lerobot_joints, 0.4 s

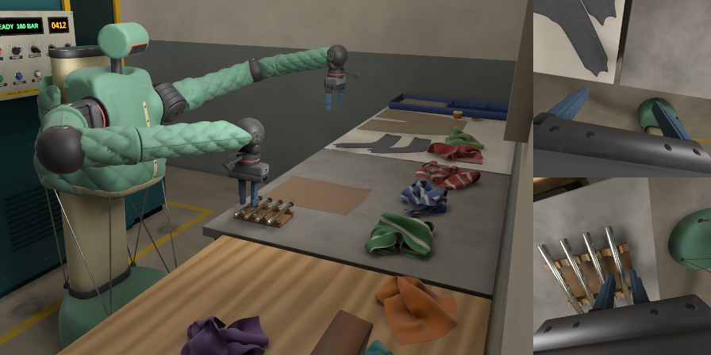R joints 99 44 -96 110 -84 88 -28, 728 -153 840, 0 0 -100, -100 -6 0, 25. L joints 142 79 -127 100 101 -102 19, 652 646 996, 0 0 -100, 0 -100 0, 110. Torso joints 459. Base. Camera 1479 -1346 1393, -47 82 -32, 86 51 2
{"right_j1.pos": 98.6, "right_j2.pos": 44.3, "right_j3.pos": -95.7, "right_j4.pos": 110.2, "right_j5.pos": -84.5, "right_j6.pos": 88.1, "right_j7.pos": -27.9, "right_grip.pos": 23, "left_j1.pos": 141.7, "left_j2.pos": 78.8, "left_j3.pos": -127.2, "left_j4.pos": 99.8, "left_j5.pos": 101.0, "left_j6.pos": -101.8, "left_j7.pos": 19.0, "left_grip.pos": 100, "t1.pos": 458.9, "forward.pos": 0.0, "left.pos": 0.0, "turn_left.pos": 0.0}

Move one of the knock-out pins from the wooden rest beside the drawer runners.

{"right_j1.pos": 98.9, "right_j2.pos": 44.3, "right_j3.pos": -96.6, "right_j4.pos": 110.3, "right_j5.pos": -84.5, "right_j6.pos": 87.4, "right_j7.pos": -27.8, "right_grip.pos": 23, "left_j1.pos": 141.7, "left_j2.pos": 78.8, "left_j3.pos": -127.1, "left_j4.pos": 99.8, "left_j5.pos": 101.0, "left_j6.pos": -101.9, "left_j7.pos": 19.0, "left_grip.pos": 100, "t1.pos": 457.6, "forward.pos": 0.0, "left.pos": 0.0, "turn_left.pos": 0.0}
